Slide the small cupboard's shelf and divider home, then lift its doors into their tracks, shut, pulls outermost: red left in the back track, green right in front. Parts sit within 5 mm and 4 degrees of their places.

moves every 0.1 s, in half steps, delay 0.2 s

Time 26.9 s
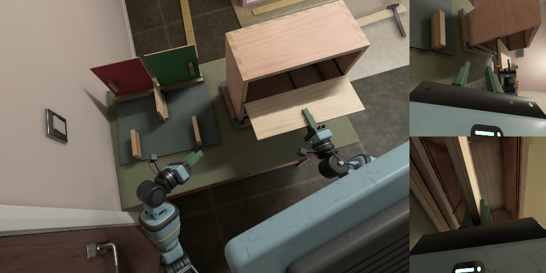C571 R569703343468499595501400499012e660712268 L473705304560542568565425488036e454728206

R499498506
R500498504
R501500503
R499502502e500496504
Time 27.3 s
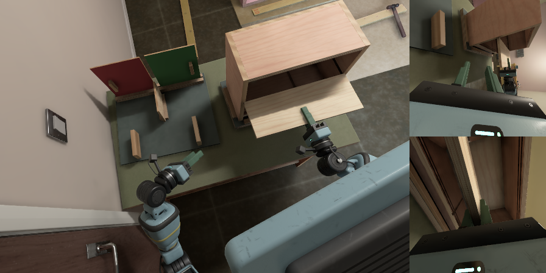C571 R569704344468499595501400499012e659712268 L473705304560542568565425488036e454728206

R498504504
R497502505
R498500508
R497498510
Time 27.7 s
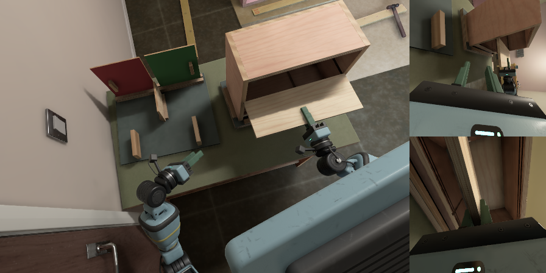C571 R569704344468498595501400498012e659712269 L473705304560542568565425488036e454728206

R496498512
R496498512
hold
hold
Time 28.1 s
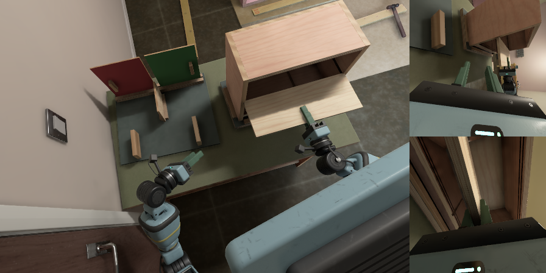C571 R569704345468499595501400499012e659712269 L474705304560542568565425488036e454728206

R501498503 L499500502
R503498495
R506496485
R508496475
R508496471
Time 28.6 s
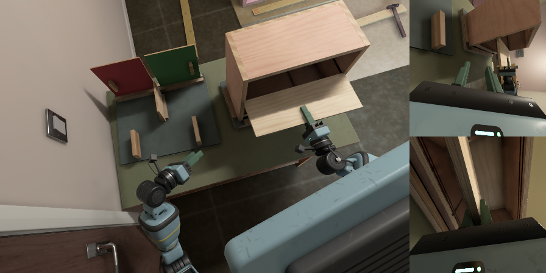C571 R569704345468499595501400499012e660712269 L473705304560542568565425488036e454728206

R506496476
R501498489
hold
hold
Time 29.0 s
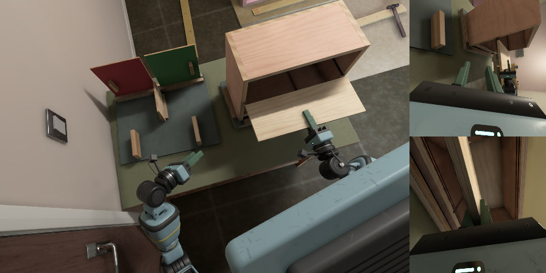C571 R570703340468499595501400499012e661712267 L473705304560542568565425488036e454728206

hold
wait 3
R499496502
R498494504
R496492507
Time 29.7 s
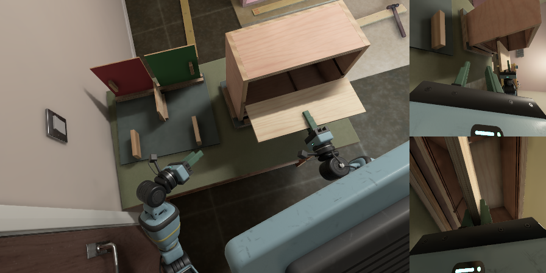C571 R570704340468499595501400499012e661712267 L473705304560542568565425488036e454728206

R495494509
R497496510
R497496510
R497496510
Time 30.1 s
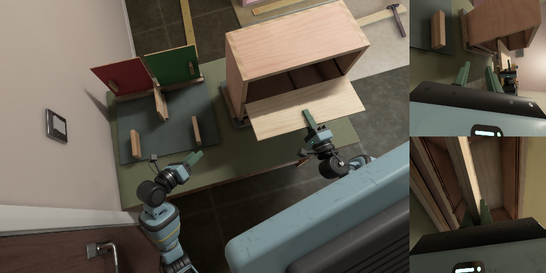C571 R569703342468499595501400499012e660712268 L473705304560542568565425488036e454728206

R498498508
R497500505
R499502502
R499504502
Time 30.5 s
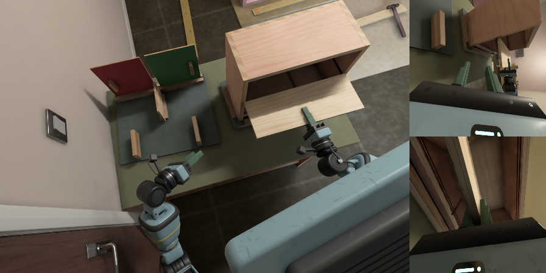C571 R569703344468499595501400499012e660712269 L473705304560542568565425488036e454728206

R498506504
R498502504
R500498504
R498496508
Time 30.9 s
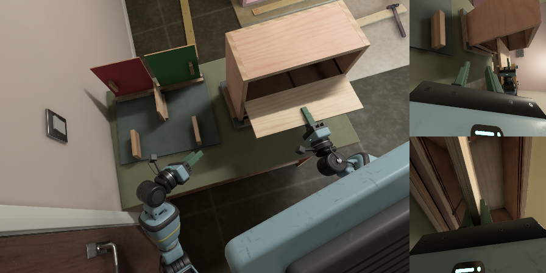C571 R569704344468499595501400499012e659712269 L473705304560542568565425488036e454728206

R496496512
R496496512
hold
hold
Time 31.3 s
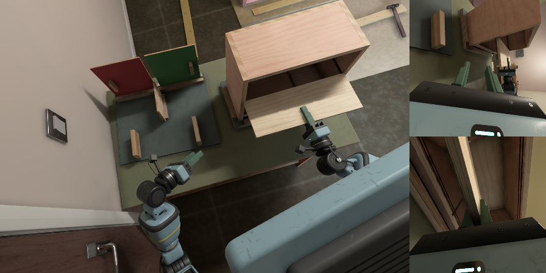C571 R569704345468499595501400499012e659712269 L474704304560542568565425488036e454728206

R500496500
R502496492
R504496484
R507496474
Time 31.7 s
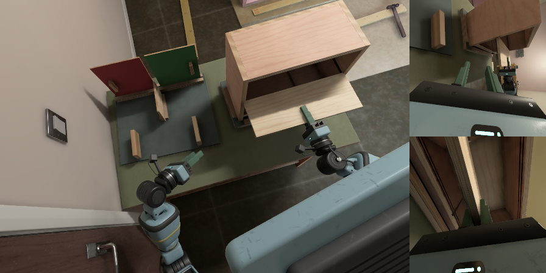C571 R569704345468499595501400499012e659712269 L473705304560542568565425488036e454728206

R508496472
R505496478
R503496490
R501496498502500501500
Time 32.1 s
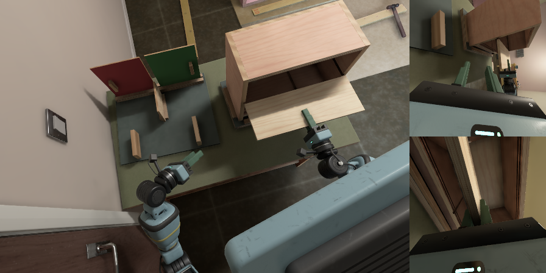C571 R570703340468499595501400499012e661712267 L473705304560542568565425488036e454728206

R500496500
hold
hold
hold
hold
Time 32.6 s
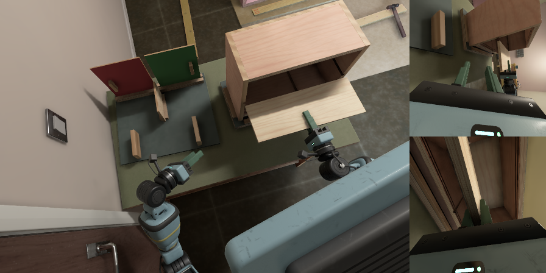C571 R570703340468499595501400499012e661712267 L473705304560542568565425488036e454728206

R499498502
R499496506e500492509
R497494510e499492511
R497494510e498496508
R497496510e497500505
R497496510e495500504
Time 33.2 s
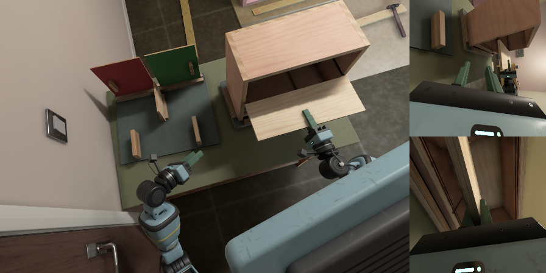C571 R569703342468499595501400499012e661711268 L473705304560542568565425488036e454728206

R497498510e495500504
R498498508e496500503
R497500505e497502501
R499502502
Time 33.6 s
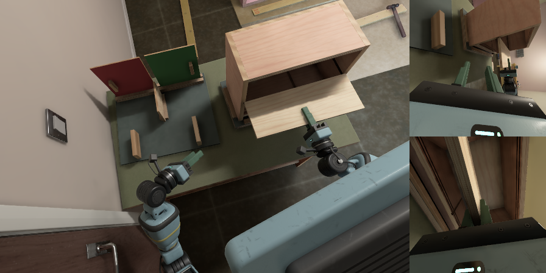C571 R569703344468499595501400499012e660711269 L473705304560542568565425488036e454728206

R499506502
R498508504
R500506504500500500500
R498500504
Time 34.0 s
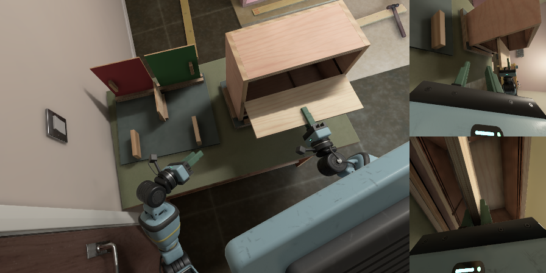C571 R569704344468498595501400499012e660712269 L473705304560542568565425488036e454728206

R497496505
R497496510
R498496508
hold
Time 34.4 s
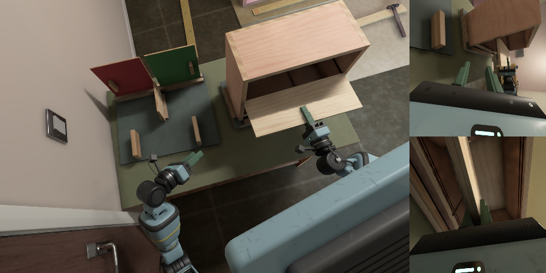C571 R568704346468499595501400499012e659712270 L473705304560542568565425488036e454728206

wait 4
R500496500
hold
hold
hold
R495498513
R492498529
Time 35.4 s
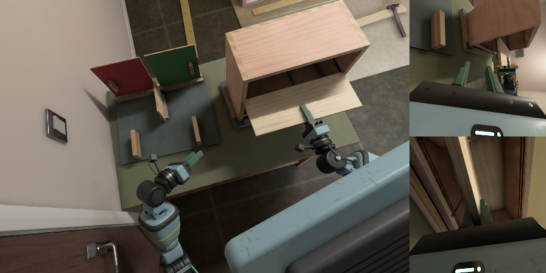C571 R568704346468499595501400499012e659711270 L473705304560542568565425488036e454728206

R487496543
R486496549
R486496553
R486498553
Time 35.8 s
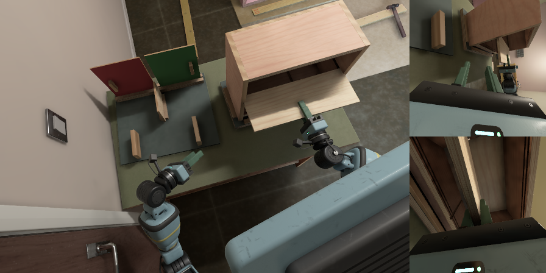C571 R566704353468499595501400500012e655711273 L473705304560542568565425488036e454728206

R486498553
R485496555
R485496555e470488527
R484496553
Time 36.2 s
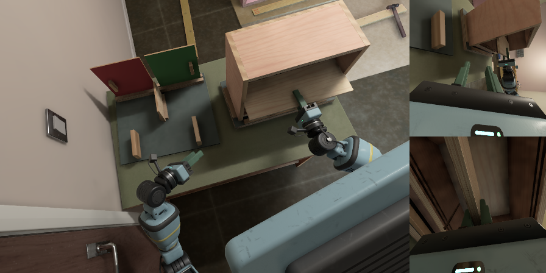C571 R563704366468499595501400500012e648711278 L473705304560542568565425488036e454728206

R486496553
R485496551
R486496553
R485496551
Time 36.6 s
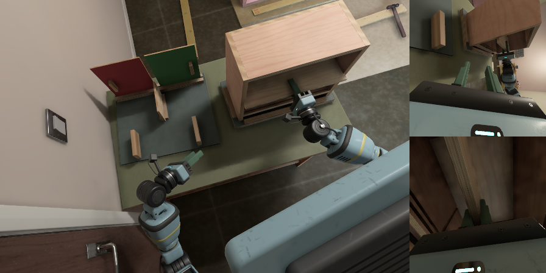C571 R560704377468499595501400499012e641708283 L473705304560542568565425488036e454728206

R487496543
R491496531
R494496520
R498496512
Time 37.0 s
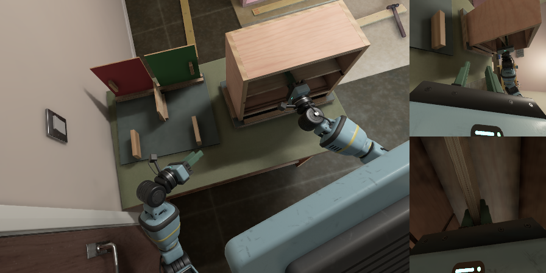C571 R557704388468499595501400500012e634707287 L473705304560542568565425488036e454728206

R499496506
hold
hold
R500498500
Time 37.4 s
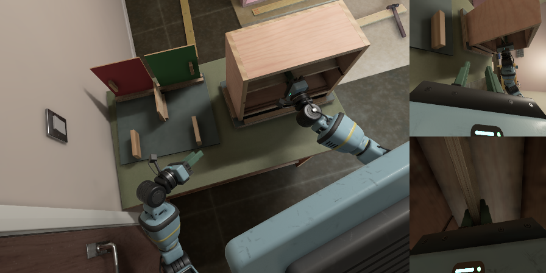C571 R556704389468499595501400500012e633707288 L473705304560542568565425488036e454728206

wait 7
R500498500502500501524 L500500500502500501500
R500500500500500500500 L496502503504500502500
L491504504505500503500
Re508488506
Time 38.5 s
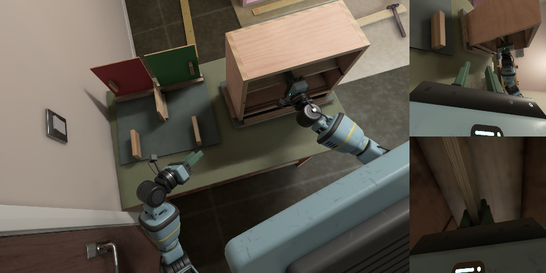C571 R556703389468499595501400499030e633707288 L473705304560541568566426487036e454728206

Re513476514
Re514470516
Re512470515
Re512470515 L500500500
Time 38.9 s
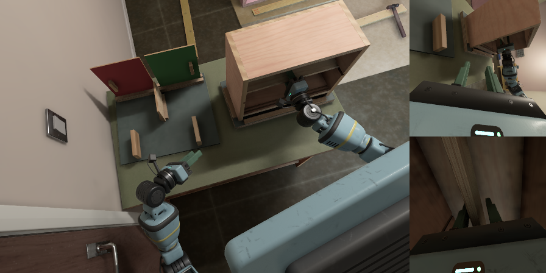C571 R556704389468499595501400499036e635703290 L472705305560541569566426486036e454728206

R505498491 L493504505505498503500
R509498478 L482510513512496506500
R513496453e536500487 L477514518516494508500
R520498427e552502477 L477514519520492510500
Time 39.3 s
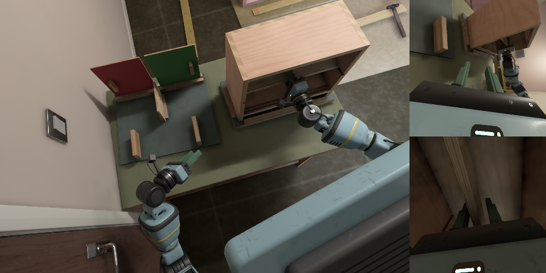C571 R557704387468499595501400500036e638699291 L471706306558539572568428484036e454729205

R525502407e560506470 L476514521520490513500
R527502399 L478516520520490513500
R517504405497500505500 L481516519520490513500
R503504420496502512500 L484514519520490513500
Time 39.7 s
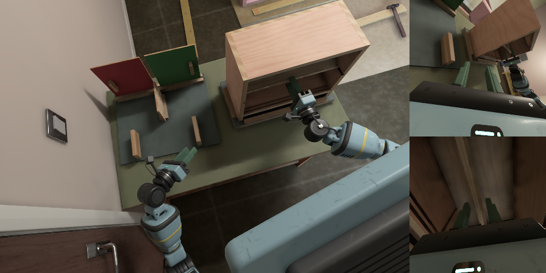C571 R562704368468500595501400500036e650700285 L466710310550532580575437478036e458731203

R485510438492504520500 L484516519519488512500
R469514455488504528500 L486514518518488514500
R460518464486504531500e463536492 L491512518518486514500
R458518467485506533500e456536493 L491512518516486513500
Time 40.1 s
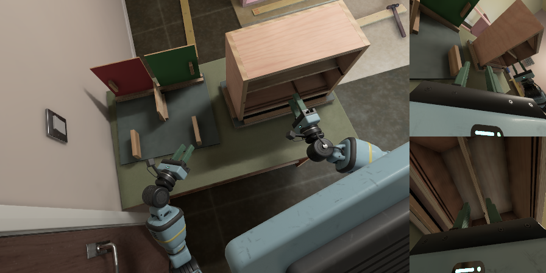C571 R560706354470501595515401506036e650706281 L462713314541525588582448476036e463734201

R457520469485506533500e452538489 L493510519515486515500
R457518469485506533500e452538484 L494506520515486515500
R456520468485506533500e450538483 L496504521513484514500
R457520466487506534500e451538481 L498502521512484515500
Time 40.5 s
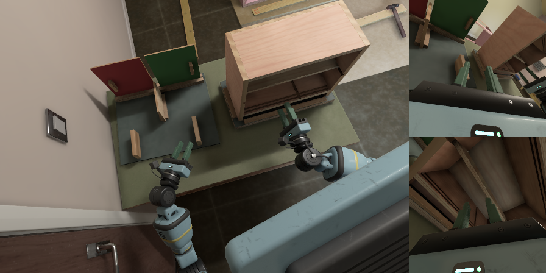C571 R550710347473505596542411516036e641714278 L461715319528517595590461481036e468736200

R456518468487506534500 L499496524512484515500
R456518468484504535500 L497494528510482516500
R454520472484504535500 L496488534507482517500
R451520477485506533500 L497486537507484517500
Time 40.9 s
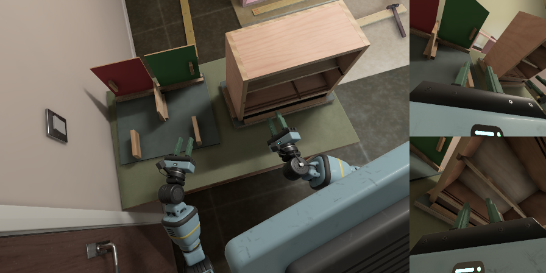C571 R541714341475509596561424523036e630722274 L460714324516512598595472488036e475738202

R445518481485508533500 L496480543504484518500
R443518484485508533500e431516480 L491476547500482518500
R438518490485510533500 L490470554496482516500
R437518497486510531500 L489468555494484517500
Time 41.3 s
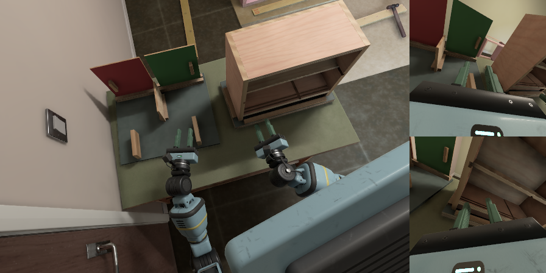C571 R530718337478513597579445526036e616727269 L459710333502510599599485500036e481737212

R432518501486510531500 L487466552490484515500
R428518504485510533500 L485466546489486512500e526472567
R427518505485510533500 L487472534491490509500
R427520507486512531500e421476495 L491482522493492505500
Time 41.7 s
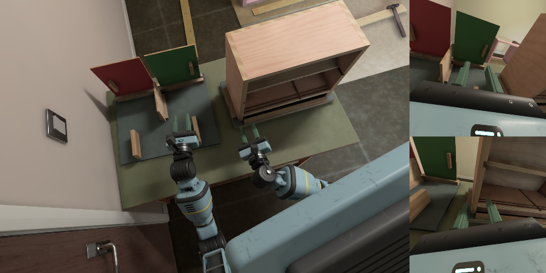C571 R516722337481519596592468524036e599728264 L457703344489516598599496511036e486731226

R428518508487512529500e425468502 L494490511
R433514508487510529500
R448514505490508524500 L500500500
R463508501494506517500e463478501
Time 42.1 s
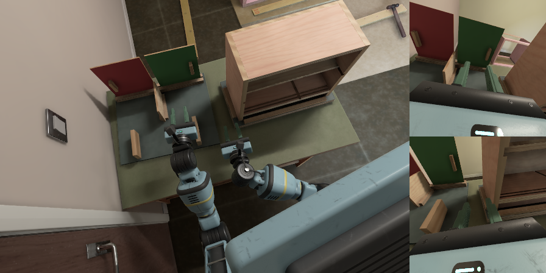C571 R499727339485525596598495517036e582722263 L455700347486519597599499515036e487729231

R481504502495502509500e485486508
hold
hold
hold
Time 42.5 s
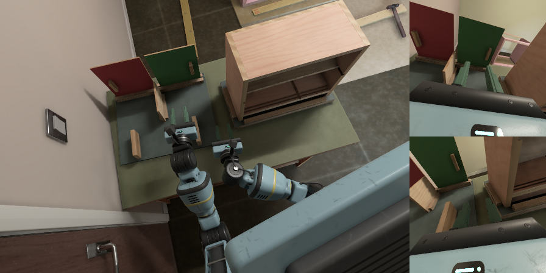C571 R495728339485527595599501516036e577719263 L456700347486519597599499515036e487729231

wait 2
R500502500
hold
R500502500
hold
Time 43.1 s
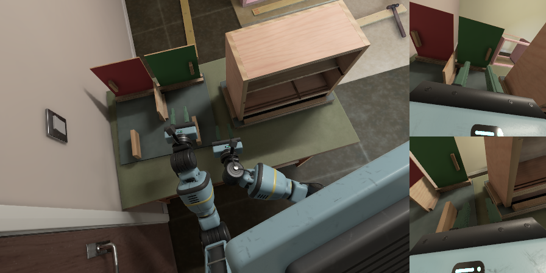C571 R495728339485527595599501516036e577719263 L456700347486519597599499515036e487729231

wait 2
Re503494511
Re507488522
Re509486527
hold
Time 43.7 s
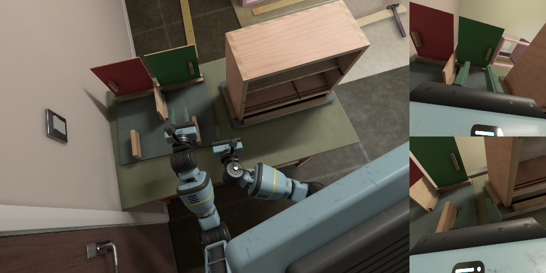C571 R495728339485527595599501516036e578718265 L456700347486519597599499515036e487729231

R502500501
hold
hold
hold
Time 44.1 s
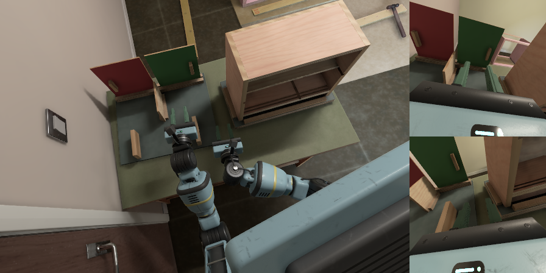C571 R496728339485527595599501516036e578717267 L456700347486519597599499515036e487729231

B500501500
B502504501
B505509501
B508514502
B511520503
B514524504
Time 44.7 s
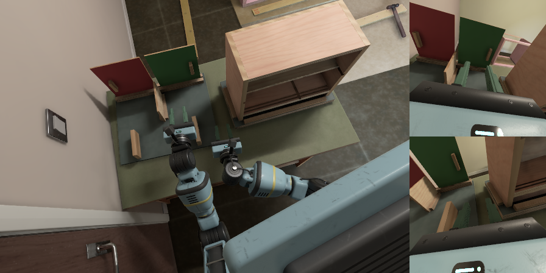C571 R493728339484527595599501516036e574717268 L453700347485519597599499515036e484729232

B516528504
B518531504
B519534505
B520536505
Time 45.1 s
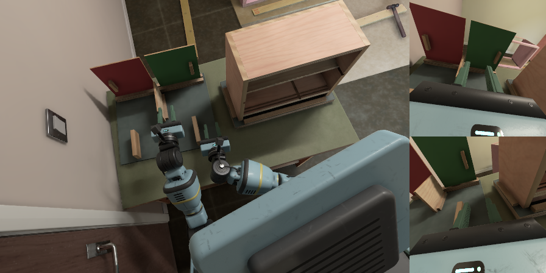C571 R479728342483527595599501517036e561717272 L439700349484519597599499516036e470729234

B521537505
B521537505
B520537505
B519535505
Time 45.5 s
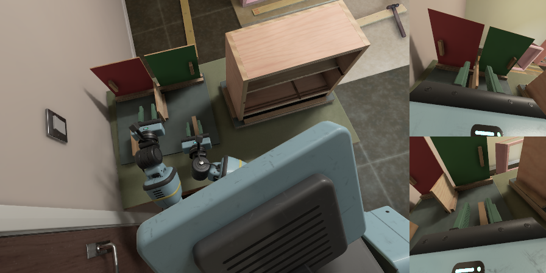C571 R459728345482527595598501519036e542717276 L419700351483519597598499518036e452729237

B518533505
B517530505
B515527504
B513523503
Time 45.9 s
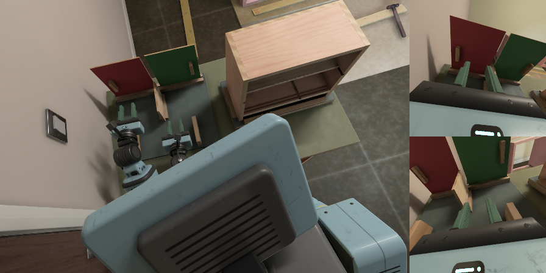C571 R438728347480527594598501520036e525717279 L398700353481519596598499519036e435729239

B511519502
B508514502
B504508501
hold
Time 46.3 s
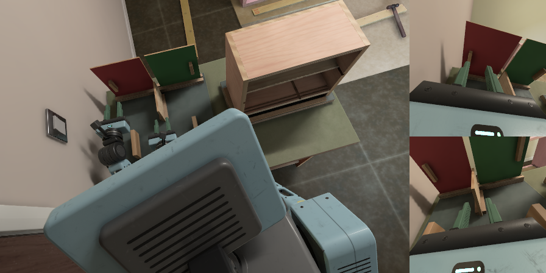C571 R428728349480527594598501521036e514717281 L388700354481519596598499520036e425729240

hold
hold
hold
hold
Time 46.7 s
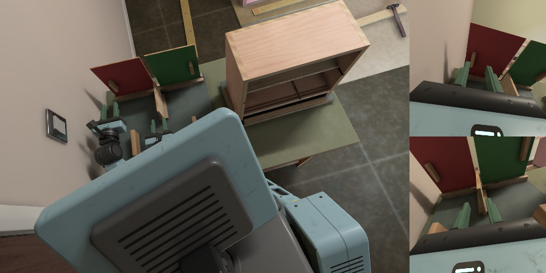C571 R427728349480527594598501521036e514717281 L387700354481519596598499520036e425729240

hold
hold
E497499
E479497
E449492
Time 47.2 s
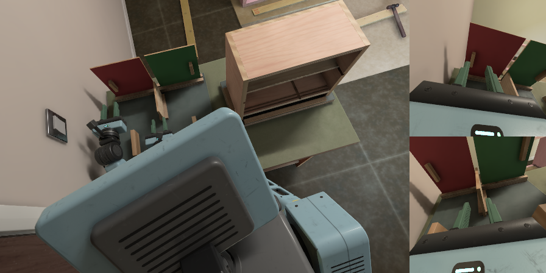C571 R427728349479527594598501521036e514717281 L387700354481519596598499520036e425729240

E418486
E398483
E398483
E420487
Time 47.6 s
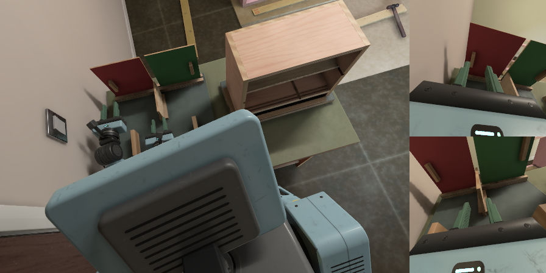C571 R427728349479527594598501521036e514717281 L387700354481519596598499520036e425729240

hold
hold
hold
hold
